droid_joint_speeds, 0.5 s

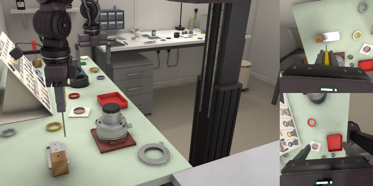R joints 90 48 -120 115 -63 -12 64, 380 -201 174, 0 0 -100, -100 0 0, 110. L joints 92 22 -122 74 -60 9 -48, 558 156 178, 2 0 -100, -21 -98 -1, 20. Torso joints 918. Base. Camera 611 774 471, -38 -84 -40, -91 41 1

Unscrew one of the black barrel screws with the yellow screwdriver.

[0.01, 0.00, 0.01, 0.01, -0.01, 0.01, 0.01, 0.00, 0.28, -0.05, -0.23, 0.60, 0.19, -0.03, -1.44, 1.00, -0.006, 0.000, 0.000, 0.000]
